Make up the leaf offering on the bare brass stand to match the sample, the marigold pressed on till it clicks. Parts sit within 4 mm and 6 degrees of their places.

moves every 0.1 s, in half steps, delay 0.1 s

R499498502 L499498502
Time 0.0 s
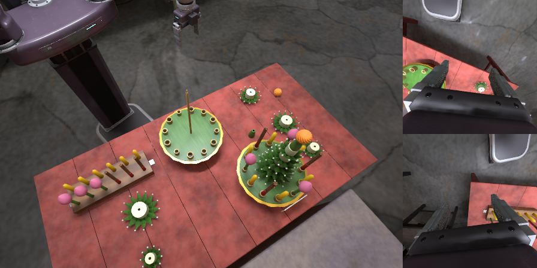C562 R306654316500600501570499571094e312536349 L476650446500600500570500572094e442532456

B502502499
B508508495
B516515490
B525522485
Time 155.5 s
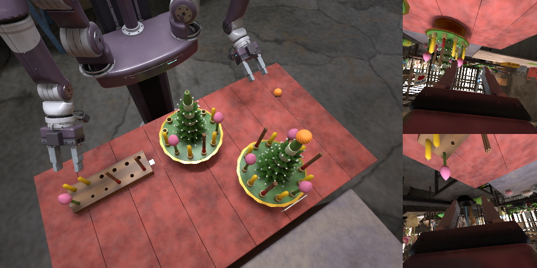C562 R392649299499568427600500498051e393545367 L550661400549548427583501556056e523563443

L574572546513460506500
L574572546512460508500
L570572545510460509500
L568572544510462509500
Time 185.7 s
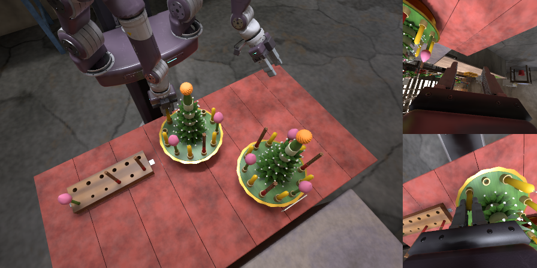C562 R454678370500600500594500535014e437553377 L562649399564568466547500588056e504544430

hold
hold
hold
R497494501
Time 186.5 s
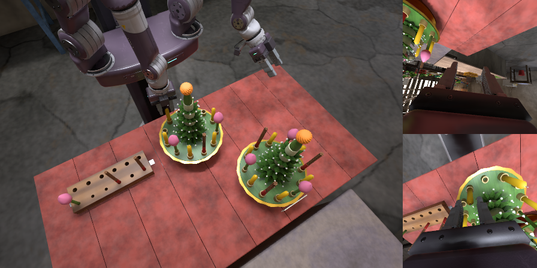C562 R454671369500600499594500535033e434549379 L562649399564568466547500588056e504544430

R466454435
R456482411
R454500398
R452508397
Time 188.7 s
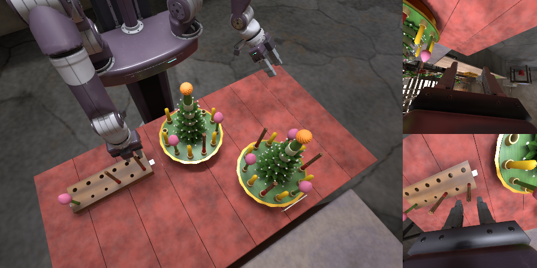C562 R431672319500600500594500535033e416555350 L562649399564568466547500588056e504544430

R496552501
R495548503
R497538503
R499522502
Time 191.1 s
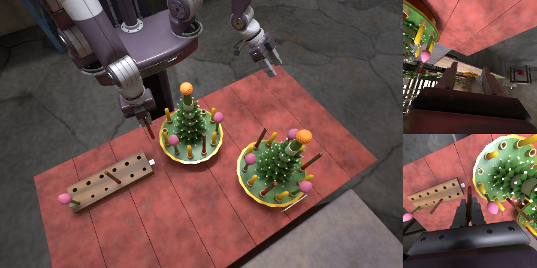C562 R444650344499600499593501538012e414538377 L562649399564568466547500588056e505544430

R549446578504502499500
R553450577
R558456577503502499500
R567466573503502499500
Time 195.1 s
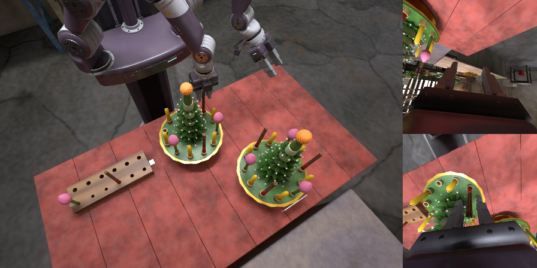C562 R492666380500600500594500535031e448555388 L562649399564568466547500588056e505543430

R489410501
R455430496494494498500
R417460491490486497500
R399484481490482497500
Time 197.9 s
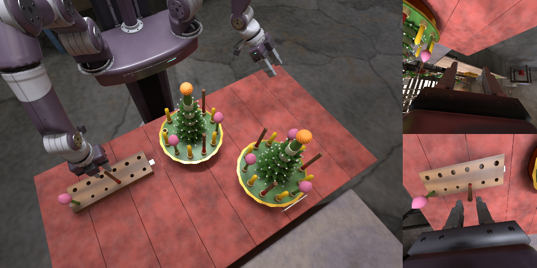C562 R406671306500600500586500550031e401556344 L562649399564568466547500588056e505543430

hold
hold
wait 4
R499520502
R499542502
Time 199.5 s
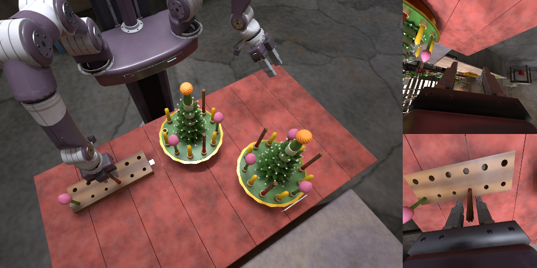C562 R407687306500600500586500550031e402567336 L562649399564568466547500588056e505543430

hold
hold
hold
R499494502
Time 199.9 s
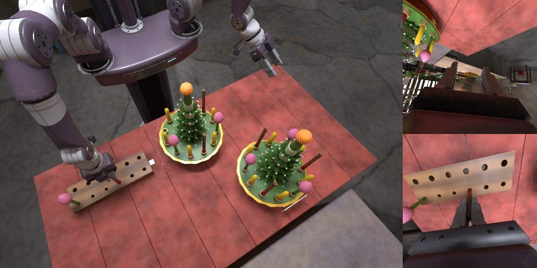C562 R407687306500600500586500550012e402567336 L562649399564568466547500588056e505543430

R499476502
R499454502
R499436502
R502428507
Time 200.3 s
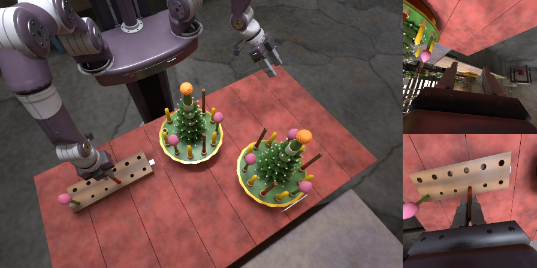C562 R407681306500600500586500550012e402563338 L562649399564568466547500588056e505543430

R519432527
R538442547
R555456565
R564470577
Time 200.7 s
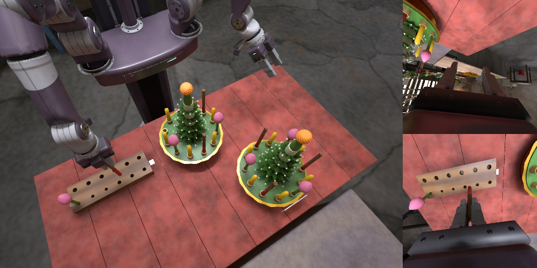C562 R412667312500600499586501550012e403552348 L562649399564568466547500588056e505543430

R567474582
R567476582
R567476582
R567476580
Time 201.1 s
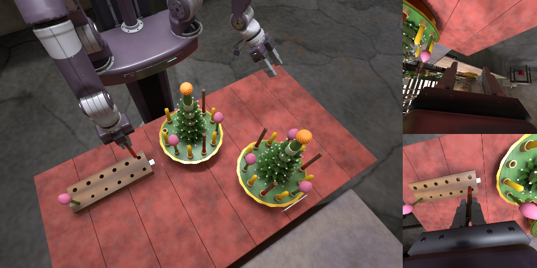C562 R427662329499600499586501550012e410546361 L562649399564568466547500588056e505544430

R567476580
R569476582
R566478577
R560482571
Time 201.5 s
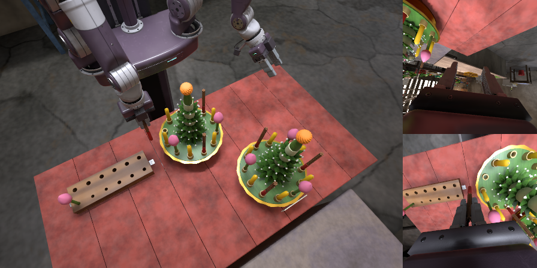C562 R442656346499600499586502550012e416541373 L562649399564568466547500588056e505544430

R544496554503500497500
R529506534
R514506515
hold
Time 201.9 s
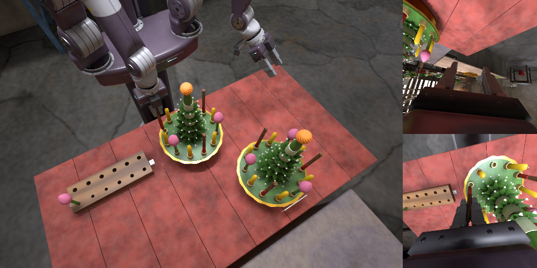C562 R450656356500600499586501550012e419541379 L562649399564568466547500588056e505544430

hold
hold
hold
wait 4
R499514504
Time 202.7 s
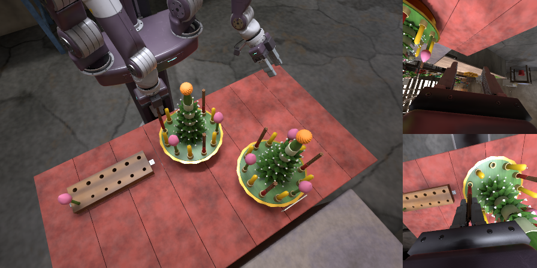C562 R451656356500600500586500550012e420541378 L562649399564568466547500588056e505544430

R498530506
R499532504
R497528501
R497526501
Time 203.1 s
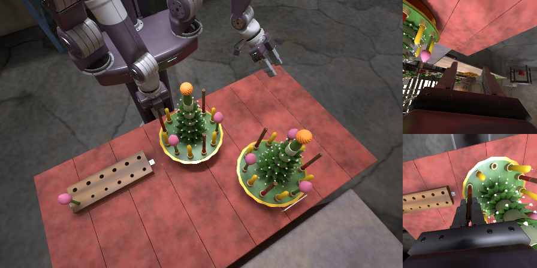C562 R451661356500600500586500550012e423543376 L562649399564568466547500588056e505544430

R497526501
R497522501
R497516501
R497510501
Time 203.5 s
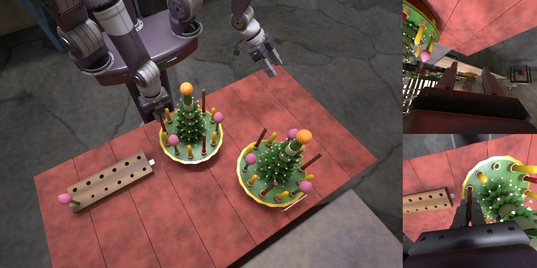C562 R451667356500600500586500550012e427547374 L562649399564568466547500588056e505544430

hold
hold
R498500499500500500519
hold
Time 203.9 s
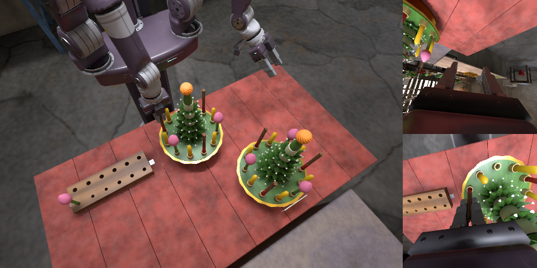C562 R451668356500600500586500550012e427547373 L562649399564568466547500588056e505544430

hold
hold
R497486501
R497462501
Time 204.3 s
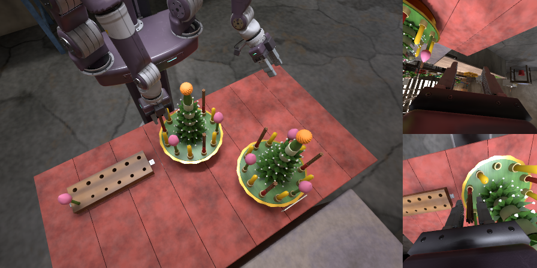C562 R451668356500600500586500550031e428548373 L562649399564568466547500588056e505544430

R497436501
R497412501
R478420485
R447450454498498499500
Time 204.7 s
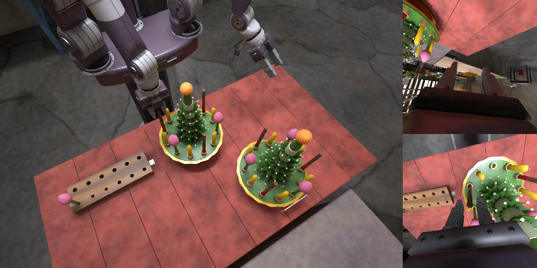C562 R451656356500600500586500550031e419540379 L562649399564568466547500588056e505544430

R427482431498498499522
R419502424
R418514426
R418520428
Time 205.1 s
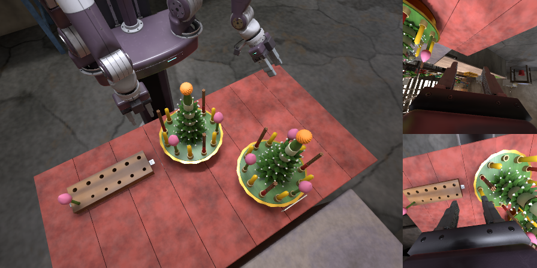C562 R440649346502600499586499551053e410538377 L562649399564568465547500588056e505544430

R414522432499500504500
R414524432499502504500
R416528432499502504500
R414530432
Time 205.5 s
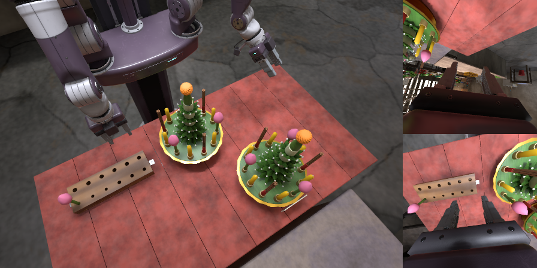C562 R420654328502600500586499551053e405541367 L562649399564568465547500588056e505544430

R414528432499500504500
R416526432
R417526430
R419526431
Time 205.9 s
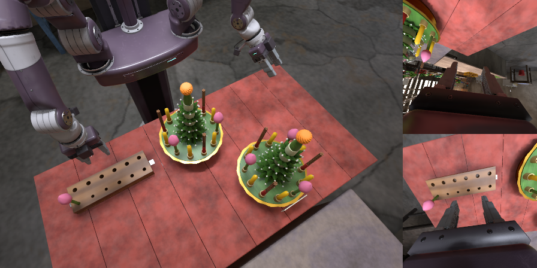C562 R403661313501600501586499551053e398547354 L562649399564568466547500588056e505544430

R419528431
R419528431
R420528433
R425528437
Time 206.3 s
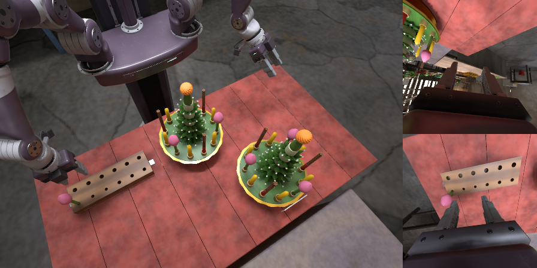C562 R385667298501600501586499551053e389557342 L562649399564568466547500588056e505544430

R435528446
R453524462
R473516479
R490506493
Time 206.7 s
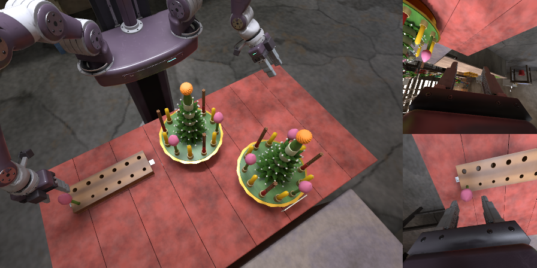C562 R372673286501600501586499551053e381566334 L562649399564568466547500588056e505543430

hold
hold
hold
hold
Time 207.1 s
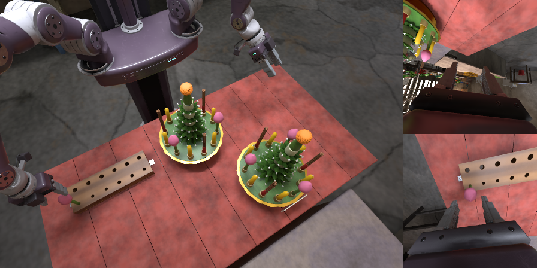C562 R371673285500600500586500551053e381568334 L562649399564568466547500588056e505543430

R501498503
hold
R501498503
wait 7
R501518503
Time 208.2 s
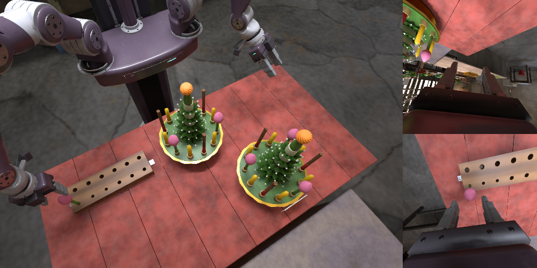C562 R371674285500600500586500551053e381568334 L562649399564568466547500588056e505543430

R501538503
R499548502
R499550502
R499546502
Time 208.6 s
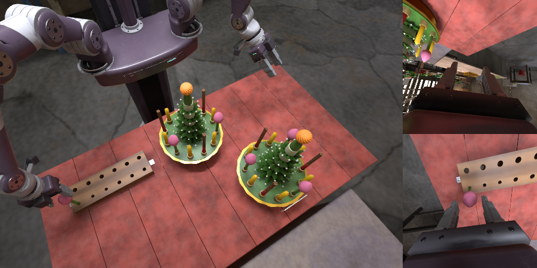C562 R371681285500600500586500551053e380572331 L562649399564568466547500588056e505544430

R501534503
R501518504
hold
R499498502
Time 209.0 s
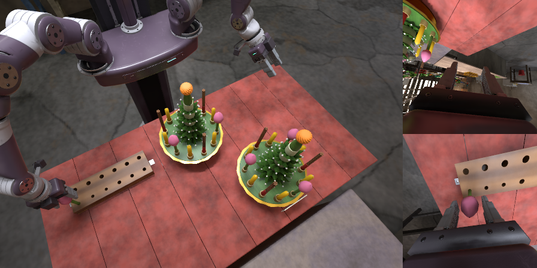C562 R371689285500600500586500551053e380578329 L562649399564568466547500588056e505543430

R499498502500500500460
R499498502500500500460
R499498502500500500460
R501498503500500500490
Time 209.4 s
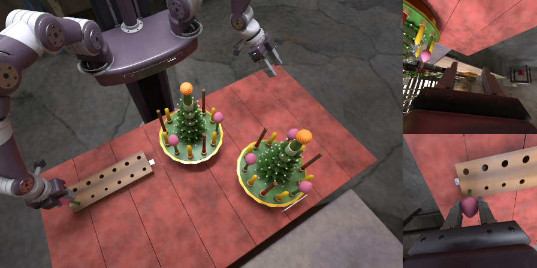C562 R371689285500600500586500551037e380578329 L562649399564568466547500588056e505543430

R501494503500500500490
R501474503498500499490
R499450502
R499430502
R504422508502498501500
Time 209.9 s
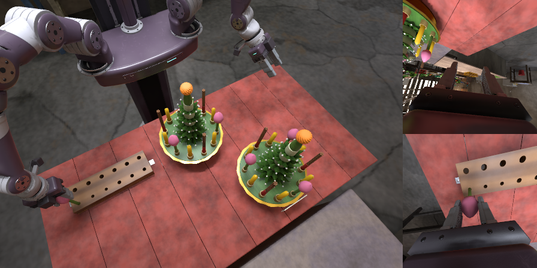C562 R371684285500600499586500551037e380574331 L562649399564568466547500588056e505543430

R526432531502488501500
R547444557502476501500
R561452573502470501500
R567458582502468501500
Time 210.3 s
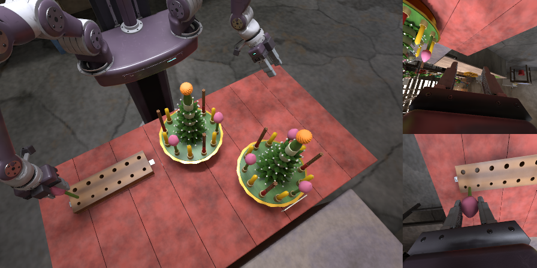C562 R376669291500600499581501558037e384561338 L562649399565568466547500588056e505544430

R568462584501466498500
R567466582503466499500
R567468582503468499500
R568468584503468499500
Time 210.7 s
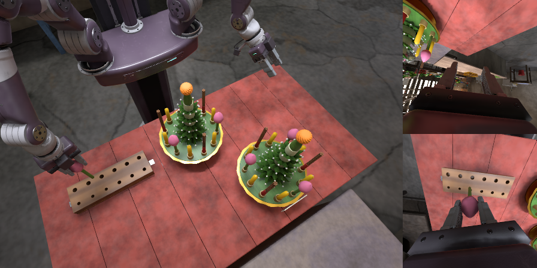C562 R389662306499600499567501574037e392549351 L562649399564568466547500588056e505544430

R568470584503470499500
R568472586503474499500
R566474585503476499500
R566476585503478499500
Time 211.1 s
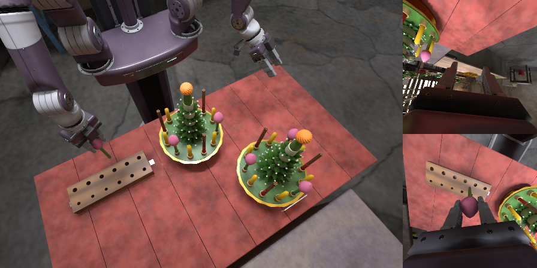C562 R404656324499600499548501587037e399541366 L562649399564568466547500588056e505544430

R567478588503482497500
R567480588503486497500
R567484588503490497500
R566486590503492497500
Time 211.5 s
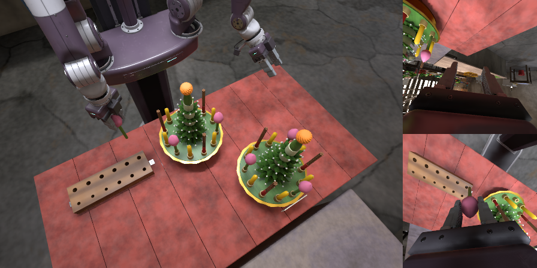C562 R420650344499600499534501594037e402536381 L562649399564568466547500588056e505544430

R567488588
R567492588
R571494587503496497500
R575494582505494497500
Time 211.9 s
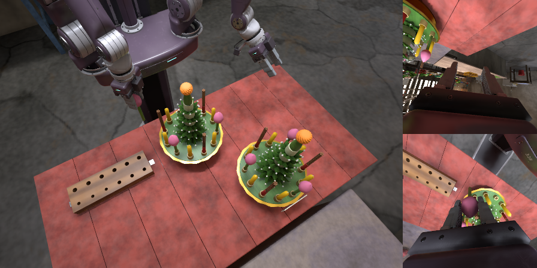C562 R435648363499600498531502595037e403535390 L562649399564568466547500588056e505544430

R584500572505492497500
R591506558505490497500
R589522536503486497500
R581538517503484499500
